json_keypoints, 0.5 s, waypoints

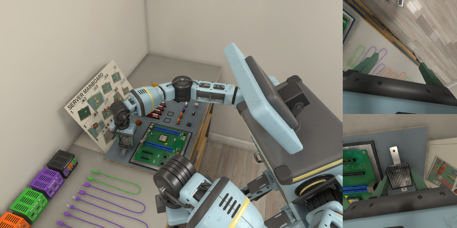R 663 -312 41, 1 0 -100, 92 -38 1, 56. L 526 199 299, 0 0 -100, 0 100 0, 110. Base. Camera 585 462 947, -14 -71 -69, -98 18 0
{"right": {"points": [662.8, -311.4, 161.4, 628.5, -297.6, 41.1, 698.4, -326.3, 41.6]}, "left": {"points": [525.5, 199.4, 419.5, 525.5, 264.5, 299.5, 525.5, 134.5, 299.5]}, "base": [0.0, 0.0, 0.000]}

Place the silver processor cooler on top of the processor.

{"right": {"points": [650.2, -311.5, 193.8, 619.4, -304.2, 73.6, 682.2, -319.8, 74.0]}, "left": {"points": [525.6, 199.5, 419.7, 525.5, 264.5, 299.7, 525.5, 134.5, 299.7]}, "base": [-0.1, -0.1, 0.000]}
